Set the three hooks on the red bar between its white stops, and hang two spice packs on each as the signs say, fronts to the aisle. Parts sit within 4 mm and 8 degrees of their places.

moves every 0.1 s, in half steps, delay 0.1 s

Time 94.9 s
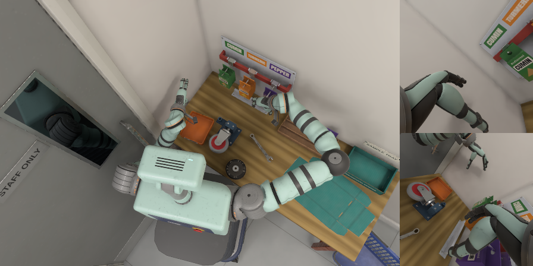C569 R524829393504600506419500558066t513500604i518579606m503579606e576773316 L439822420507576564493565424081t513510603i518411604m503410605e391857346

R583512436504500495500
R594514436505500497500
R597516437504500495500
R599520447506500494500
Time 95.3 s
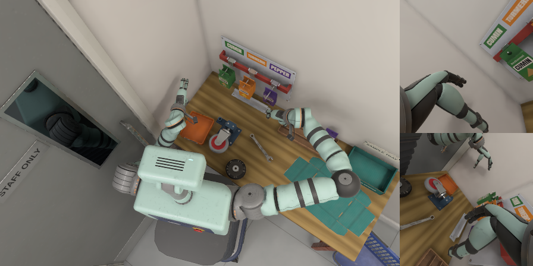C569 R541832380506599510419499558066t513500604i518579606m503579606e580771297 L440822420507576564493565424081t513510603i518411604m503410605e391857346

R602524460504500495500
R606530476502500496500
R606536492502500496500
R606542507502500496500e504518526
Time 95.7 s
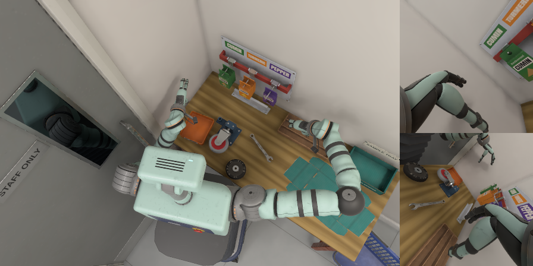C569 R564838371509599514419499558066t513500604i518579606m503579606e581770286 L440822420507576564493565424081t513510603i518411604m503410605e391857346

R604544515e506530539
R601542517502500496500
R595540516
R577532513
